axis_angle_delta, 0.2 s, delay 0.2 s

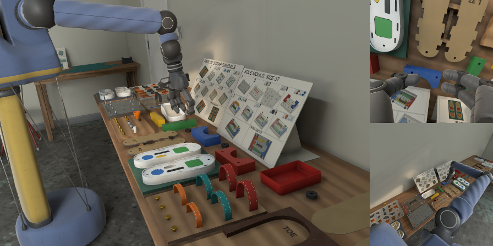R 366 -996 104, 11 -3 -99, 16 99 -1, 45, tips 0 -34 159, 15 33 160, -15 33 160. Base. Camera -363 -2004 474, 55 77 -32, 79 -61 -9

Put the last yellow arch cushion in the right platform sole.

position: 5.9 8.3 0.0; rotation: 0.29 -0.36 -0.89 0.6; gripper: 4.5; thumb: 0.0 0.0 0.0; index: 0.0 0.0 0.0; middle: 0.0 0.0 0.0
base: 0.0 0.0 0.0
